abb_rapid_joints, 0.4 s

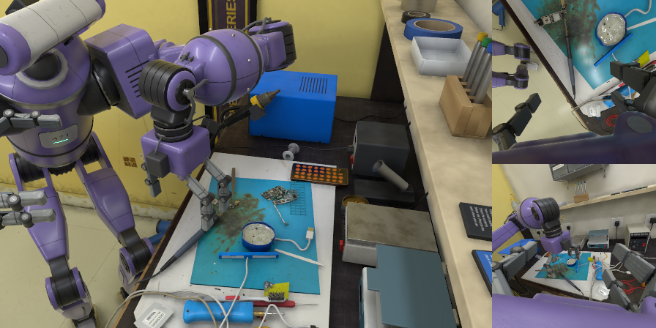R joints 70 46 21 137 -88 74 27, 511 -48 1059, 36 92 -12, 83 -38 -41, 128. L joints -47 137 106 116 106 -96 7, 503 141 882, -1 3 -100, 89 46 0, 128. Torso joints 211. Camera 1052 -77 1386, -69 45 -58, 54 84 0
T_ROB_R: MoveAbsJ [70.1,45.6,20.9,137.4,-88.5,73.8,27.4], vmax, fine, tool0;
T_ROB_R: g_MoveTo 127.9;
T_ROB_L: MoveAbsJ [-46.6,137.4,105.7,115.8,106.5,-95.9,7.2], vmax, fine, tool0;
T_ROB_L: g_MoveTo 128.0;
Set_torso [211.4];

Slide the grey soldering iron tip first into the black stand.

T_ROB_R: MoveAbsJ [70.4,45.7,20.9,137.4,-88.4,73.9,27.6], vmax, fine, tool0;
T_ROB_L: MoveAbsJ [-47.9,140.4,106.3,115.7,105.5,-96.7,4.0], vmax, fine, tool0;
Set_torso [210.2];
